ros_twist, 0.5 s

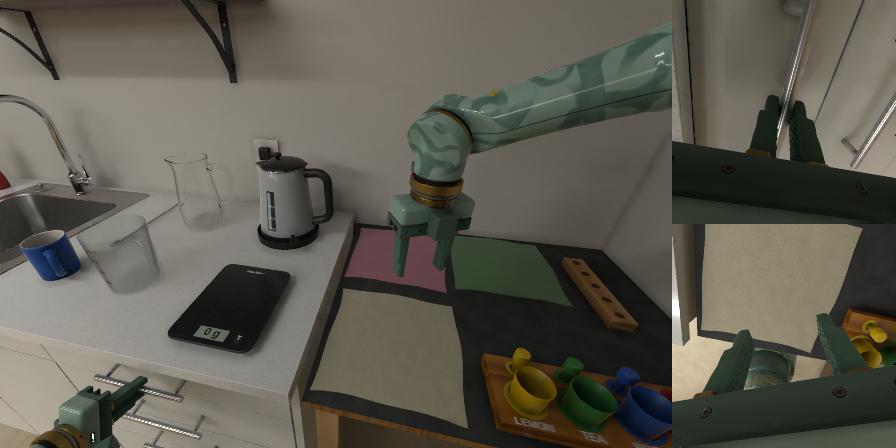R 424 -336 1072, 1 0 -100, -25 -97 0, 61. L 627 147 804, 71 -60 -38, -28 25 -93, 12. Base. Head -28 30. Camera 162 -43 1362, 76 -41 -50, -47 -88 0

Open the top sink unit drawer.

right_twist: {linear: {x: 0.000, y: 0.000, z: 0.000}, angular: {x: 0.00, y: 0.00, z: 0.00}}
right_gripper: {position: 0.061}
left_twist: {linear: {x: -0.018, y: 0.016, z: 0.000}, angular: {x: 0.00, y: 0.00, z: 0.00}}
left_gripper: {position: 0.000}
cmd_vel: {linear: {x: 0.001, y: 0.000}, angular: {z: -0.002}}
head: {pan: 0.00, tilt: 0.00}
